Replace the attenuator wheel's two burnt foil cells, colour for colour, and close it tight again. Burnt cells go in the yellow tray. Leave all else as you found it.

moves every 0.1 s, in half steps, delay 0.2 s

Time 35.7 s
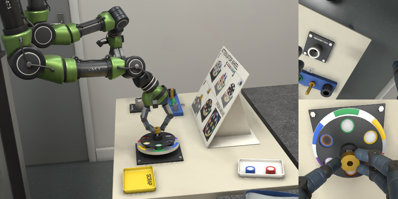C520 R495665624500600499400500492019t500482644i512517646m488518646e400589590 L453643754500600500459500591126t500575645i512426647m488426647e386589692

R500490496500504500500
R500482489500510500500
R504482474500530500500
R510486454500554500500i500491497m500490497
R517494431500584500500t500513495i500490496m500488496
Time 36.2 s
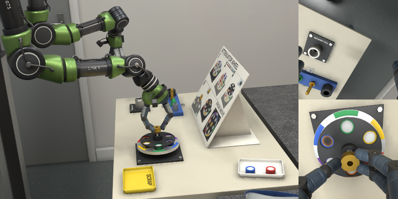C520 R495664623500600499400500495019t500482644i512518646m488518646e400589590 L453643754500600500459500591126t500575645i512426647m488426647e386589692

R521498414501606498500t500515494i500488495m500487495
R526506403501618498500t500516494i500487495m500486495
R525518398498624499500
R525544400498622499500i500488496
R524566406497616501500
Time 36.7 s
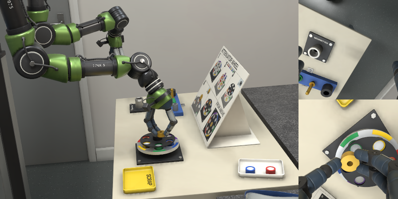C520 R499664608500600501418499557018t500482644i512517646m488518646e403589590 L453643754500600500459500591126t500575645i512426647m488426647e386589692

R518580421498596499500
R515582439498572499500
R506572464498542499500
R500556483
R498538495
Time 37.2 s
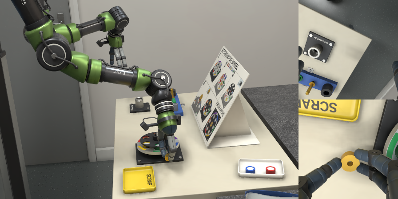C520 R503678591500600500475500597018t500483644i512517646m488518646e421584592 L453643754500600500459500591126t500575645i512426647m488426647e386589692

R496524499500502500500
hold
Rt500510497i500492497m500490497
hold
hold
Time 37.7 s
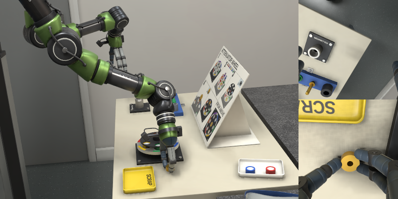C520 R503685590500600500481500598018t500483644i512517646m488518646e429581594 L453643754500600500459500591126t500575645i512426647m488426647e386589692

Rt500505499i500496499m500495499
R498496499t500501500i500500501m500501500
Rt500499500i500502500m500502500
R498492499t500498500i500503500m500503500
R498482499t500497499i500503499m500503499
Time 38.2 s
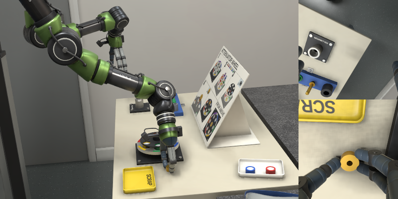C520 R503685590500600500481500598021t500481645i512518647m488519646e429581594 L453643754500600500459500591126t500575645i512426647m488426647e386589692

R497464501t500501499i500499499m500499499
R496436509t500493500i500508500m500507500
R490414524t500492501m500507501
R482402555t500491501i500508501m500507501
R472410588
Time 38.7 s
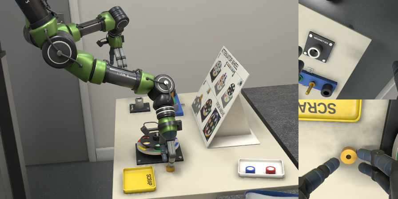C520 R503678591500600500481500598030t500477645i512523646m488524646e425583593 L453643754500600500459500591126t500575645i512426647m488426647e386589692

R463434621
R460460639m500501500
R463480632i500501500
R470492608
R477498568
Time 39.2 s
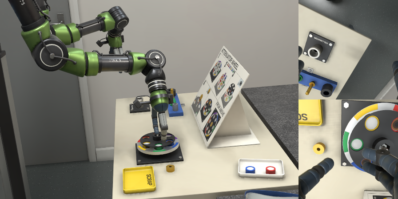C520 R498664612501600500481501598042t500470646i512529647m488529646e417585596 L453643754500600500459500591126t500575645i512426647m488426647e386589692

R486500535
hold
hold
R497498501
hold
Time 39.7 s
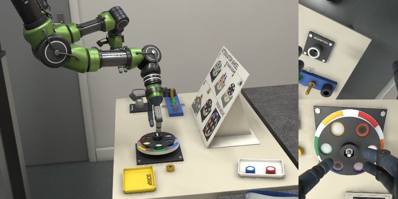C520 R494663624500600500481500598042t500470646i512529647m488529646e417585601 L453643754500600500459500591126t500575645i512426647m488426647e386589692

hold
hold
R501508498
R501516496
R501528496
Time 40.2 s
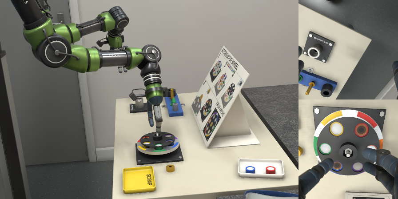C520 R494663624500600500481500598042t500470646i512529647m488529646e417584601 L453643754500600500459500591126t500575645i512426647m488426647e386589692

R499532497
R499534497
R499530497t500504500i500496500m500496500
R498522499t500511500i500489500m500489500
R498514499t500505499i500496499m500497500
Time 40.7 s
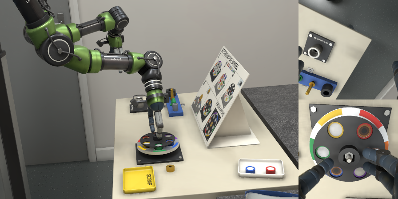C520 R495669623500600500481500598042t500470646i512529647m488529646e420584602 L453643754500600500459500591126t500575645i512426647m488426647e386589692

Rt500502500i500498500m500498500
Rt500501500i500498500m500499500
Rt500507498i500494499m500494499
Rt500512497i500490498m500491498
Rt500509497i500493498m500494498
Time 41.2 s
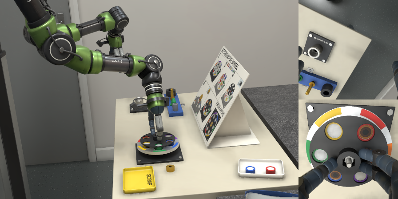C520 R495672624500600500481500598029t500477645i512523647m488523646e421583603 L453643754500600500459500591126t500575645i512426647m488426647e386589692

Rt500509497i500491497m500494498
R498492499t500510497i500490497m500492498
R498478499t500511497i500489497m500491498
R498458499t500511496
R499440497t500512496m500491497
R495438507500494500500
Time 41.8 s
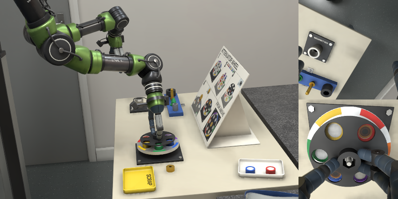C520 R495670624500600500480500598025t500479645i512522646m488521646e420583602 L453643754500600500459500591126t500575645i512426647m488426647e386589692

R489454523500482500500t500513495i500489496m500489496
R480474556500460500500t500515495i500488496m500488496
R471490594500434500500
R460502626500410500500
R454516648500392500500m500487496
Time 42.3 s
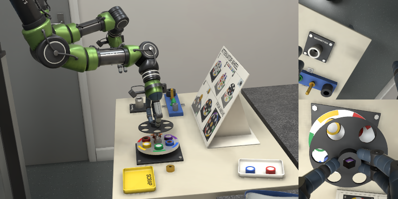C520 R493661629500600500468500595024t500480644i512521646m488521646e416585601 L453643754500600500459500591126t500575645i512426647m488426647e386589692

R452540649500390500500
R456566637500400500500
R464584606500422500500
R476588570503448499500
R485580537503470499500
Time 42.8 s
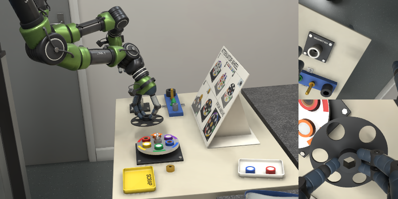C520 R485666656500600499416501555023t500480644i512521646m488521646e412585608 L452643754500600500459500591126t500575645i512426647m488426647e386589692

R494568515 L499498497
R497550503
R496534499
R497518497
hold
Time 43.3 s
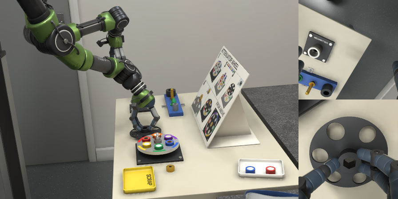C520 R483683665500600499406501533023t500480644i512521646m488521646e417580617 L453643754500600500459500591126t500575645i512426647m488426647e386589692

hold
R499500497
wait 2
Rt500511496i500491498m500490497
R499498497t500504499i500497499m500497499
R499496497t500499500i500501500m500501500
R499494497t500498500i500502500m500502500
R498482499t500497500i500503500m500503500
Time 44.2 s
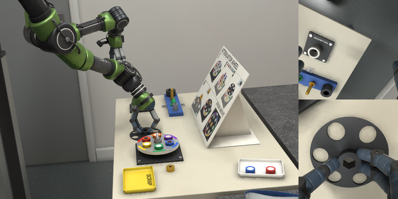C520 R483685665500600500406500533025t500479645i512521646m488521646e419579618 L453643754500600500459500591126t500575645i512426647m488426647e386589692

R499464497t500500499i500500499m500500499
R498438488500506500500t500499500i500501500m500501500
R498418471500514500500
R501418438502530501500t500498501
R502432402502548501500
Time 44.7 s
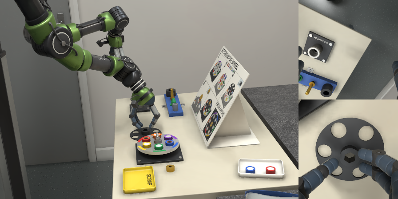C520 R483680665500600499406501534028t500477644i512523646m488523646e416582615 L453643754500600500459500591126t500575645i512426647m488426647e386589692

R504460366500566500500
R504480349500576500500t500499500
R505494358498570499500i500501500
R504498381498558499500
R503500422497538501500
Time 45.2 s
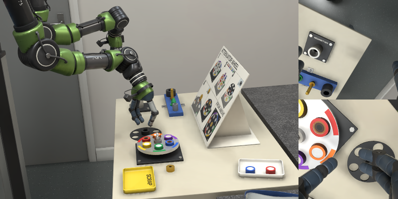C520 R484667642500600501426500568031t500475645i512523646m488524646e408587601 L453643754500600500459500591126t500575645i512426647m488426647e386589692

R501500455497522501500
hold
hold
hold
hold
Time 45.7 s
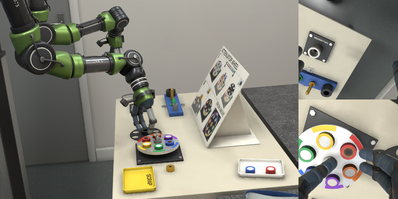C520 R484667629500600500443500582032t500475645i512524646m488524646e406588596 L453643754500600500459500591126t500575645i512426647m488426647e386589692

R499506497
R501516498
R501526498
R500530500
R498530499
R498528499t500504500i500497500m500496500
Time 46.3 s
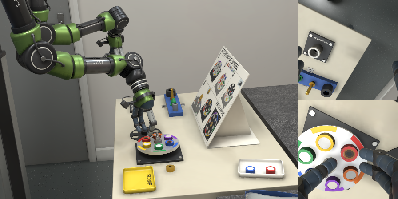C520 R484670629500600499443501582032t500475645i512524646m488524646e406588597 L453643754500600500459500591126t500575645i512426647m488426647e386589692

R498522499i500496500
R498516499t500505500m500496500
Rt500505500i500496500m500496500
Rt500499500i500496500m500496500
Rt500502500i500499500m500499500
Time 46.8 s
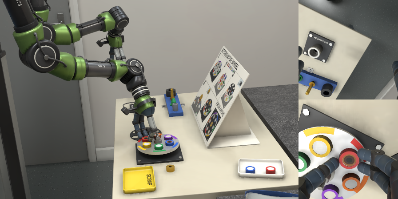C520 R484675629500600499443501582025t500478645i512521646m488520646e408587598 L453643754500600500459500591126t500575645i512426647m488426647e386589692

Rt500507497i500496498m500495498
Rt500513495i500493497m500493497
Rt500513495i500491497m500492497
R499492497
R499478497m500492498
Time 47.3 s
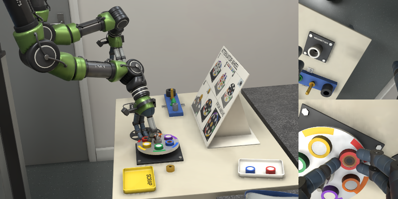C520 R484676629500600499443501582022t500480645i512520646m488518646e409587598 L453643754500600500459500591126t500575645i512426647m488426647e386589692

R497454497
R497426497
R494416483
R492422460
R487450426500502500500
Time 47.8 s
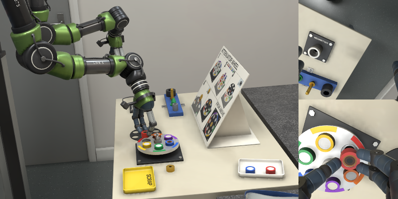C520 R484668629500600499443500582021t500481644i512520646m488519646e406588597 L453643754500600500459500591126t500575645i512426647m488426647e386589692

R483476390
R477508362
R475534346500502500500
R473554345
R475566352
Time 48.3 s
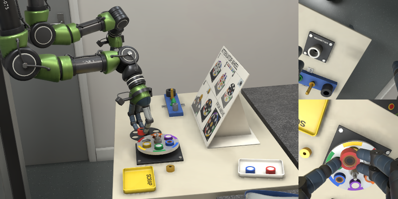C520 R482661610500600500444500583021t500481644i512520646m488519646e396589589 L453643754500600500459500591126t500575645i512426647m488426647e386589692

R478564377
R484552412
R489532446499502497500
R495516474
hold
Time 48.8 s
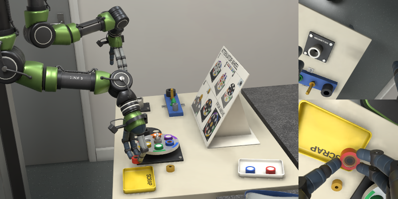C520 R477673584499600501445499583021t500481644i512520646m488519646e387590585 L453643754500600500459500591126t500575645i512426647m488426647e387589692

R499500497498500499500
R498500499
Rt500510497i500490497m500491497
hold
R500508500
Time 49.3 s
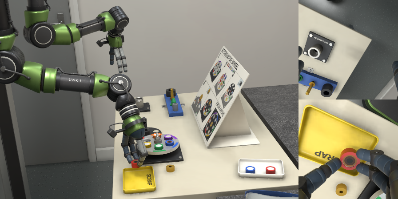C520 R477674582500600500445500584021t500481644i512520646m488519646e386590585 L453643754500600500459500591126t500575645i512426647m488426647e386589692

R502518501
R500528500
R500534500
R498536499
R498532499
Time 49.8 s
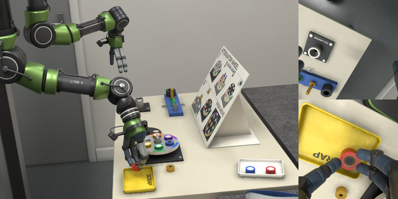C520 R478677582500600500445500584021t500481644i512520646m488518646e388590586 L453643754500600500459500591126t500575645i512426647m488426647e387589692

R498524499
R498516499
hold
R498504499
hold
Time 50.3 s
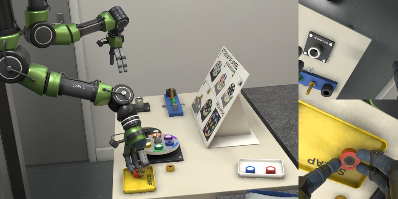C520 R478683582500600500445500584021t500481644i512520646m488518646e390590586 L453643754500600500459500591126t500575645i512426647m488426647e386589692

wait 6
Rt500505499i500495499m500496499
Rt500501500i500499500m500499500
R498498499t500499500i500502500m500502500
R498494499i500501500m500501500
R498482499t500499500i500501500m500501500
R499466502t500498500i500502500m500502500
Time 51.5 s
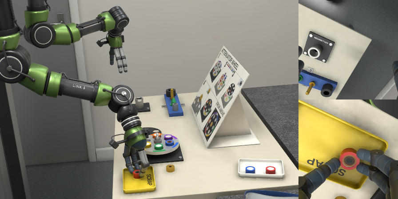C520 R478683582500600500445500584023t500480645i512521646m488519646e391590586 L453643754500600500459500591126t500575645i512426647m488426647e387589692

R503440508500504500500
R513422520500508500500t500498500m500503500
R533426547500518500500t500498500
R553444577500528500500t500498500m500502500
R576466606502540501500
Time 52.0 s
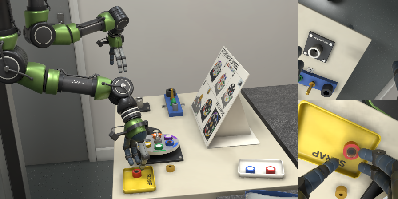C520 R478675583501600500447501585028t500477645i512523646m488522646e389590586 L453643754500600500459500591126t500575645i512426647m488426647e386589692

R589484622502548501500t500499500
R593494629502550501500m500501500
R589496624500548500500
R571496602500540500500
R552496575500530500500
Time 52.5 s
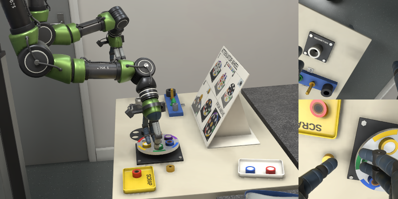C520 R494668603501600500472500596031t500475645i512524646m488524646e410587593 L453643754500600500459500591126t500575645i512426647m488426647e386589692

R528496543502518501500
hold
hold
Ri500501500
R499500497500500500500
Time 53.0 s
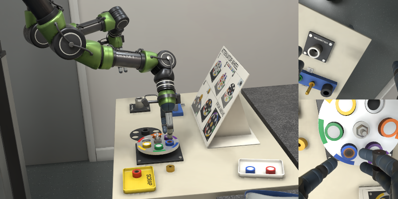C520 R505667619500600500492500600032t500475645i512524646m488524646e430579603 L453643754500600500459500591126t500575645i512426647m488426647e386589692

hold
hold
R498498499
hold
hold
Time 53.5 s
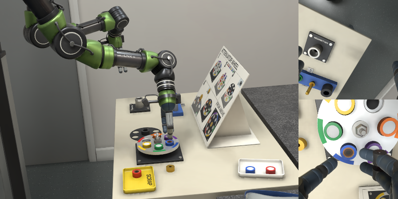C520 R505668619500600500492500600032t500475645i512524646m488524646e430579604 L453643754500600500459500591126t500575645i512426647m488426647e386589692

R497506497
R497516497
R499526497
R499530497
R501530498
R499526497t500503500i500496500m500496500
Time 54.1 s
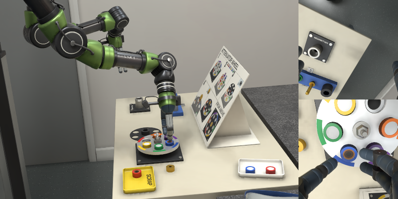C520 R504670618500600500492500600032t500475645i512524646m488524646e431579604 L453643754500600500459500591126t500575645i512426647m488426647e386589692

R496520499t500504500
R498514499i500496500m500495500
Rt500504500i500496500m500495500
Rt500501500i500496500
Rt500503499i500498499m500498499
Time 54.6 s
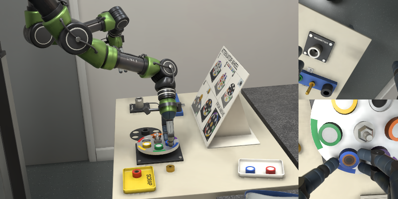C520 R505675618500600500492500600025t500478645i512521646m488521646e435576606 L453643754500600500459500591126t500575645i512426647m488426647e386589692

Rt500508497i500494498m500495498
Rt500513495i500491497m500492497
Rt500512496
R496492499
R496478499i500491497m500492497
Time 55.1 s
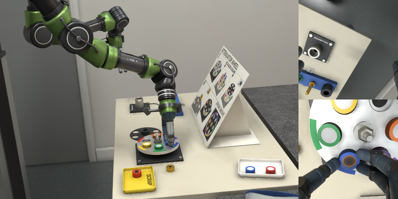C520 R505676618500600500492500600022t500480644i512520646m488518646e435576606 L453643754500600500459500591126t500575645i512426647m488426647e386589692

R496462499
R496452499i500490497
R496456494
R491472486
R481488462
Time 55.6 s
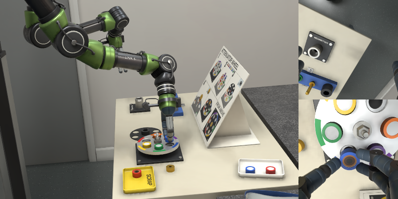C520 R505670618500600500492500600021t500481644i512520646m488518646e431578604 L453643754500600500459500591126t500575645i512426647m488426647e386589692

R463498429
R446498397
R431498371500502500500
R421502357
R418508349
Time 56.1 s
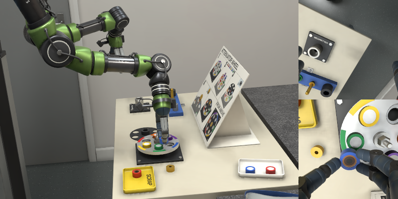C520 R500668609500600500492500600021t500481644i512520646m488518646e422584598 L453643754500600500459500591126t500575645i512426647m488426647e386589692

R420516354
R427528363
R439532388
R455528418
R472518450
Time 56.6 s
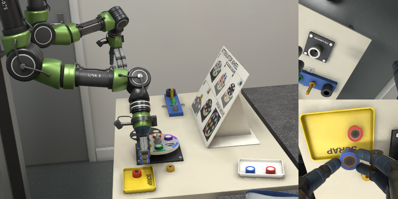C520 R483671577500600501493499600021t500481644i512520646m488518646e401589587 L453643754500600500459500591126t500575645i512426647m488426647e386589692

hold
R493502491
hold
hold
hold
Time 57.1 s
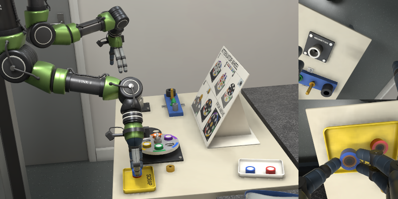C520 R478674568500600500493500600021t500481644i512520646m488518646e395590586 L453643754500600500459500591126t500575645i512426647m488426647e386589692

R499508502
R499518502
R499530502
R498536499
R498536499
R498532499
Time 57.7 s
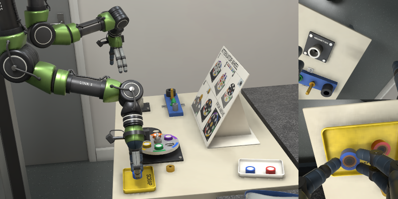C520 R478677568500600500493500600021t500481644i512520646m488518646e396590586 L453643754500600500459500591126t500575645i512426647m488426647e386589692

R498524499
R498516499
R498508499
R498504499
hold
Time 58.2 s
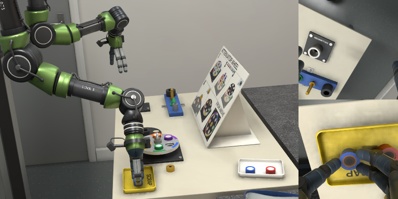C520 R478683568500600500493500600021t500481644i512520646m488518646e399589586 L453643754500600500459500591126t500575645i512426647m488426647e386589692

hold
R498498499t500508498i500493498m500494499
Rt500503499i500497499m500498499
R498496499t500499500i500501500m500501500
R498494499
R498482499t500499500i500501500m500501500
R498472499t500498500i500503500m500502500
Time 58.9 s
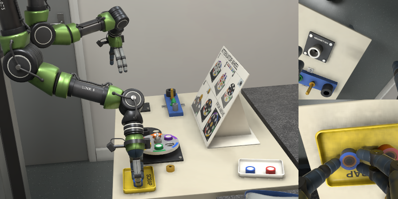C520 R478683568500600500493500600022t500480645i512520646m488519646e399589586 L453643754500600500459500591126t500575645i512426647m488426647e386589692

R504466501500494500500t500495500i500505500m500506500
R514470501500482500500t500494500i500505500m500506500
R537480504500458500500
R559490504500432500500
R581496507500408500500
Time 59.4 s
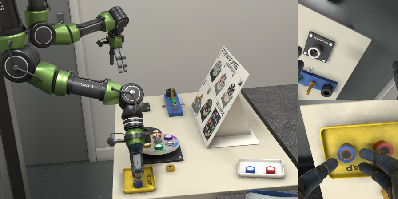C520 R479678568500600500490500599033t500475645i512525646m488524646e397589586 L453643754500600500459500591126t500575645i512426647m488426647e386589692

R592498507500396500500
R586498506499402497500m500501500
R572496503499418497500
R547498501499446497500
R525498501501470498500
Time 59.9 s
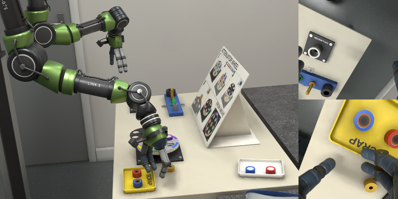C520 R495677570499600500435499576037t500472645i512527646m488526646e404589585 L453643754500600500459500591126t500575645i512426647m488426647e386589692

hold
hold
R498498499
hold
hold
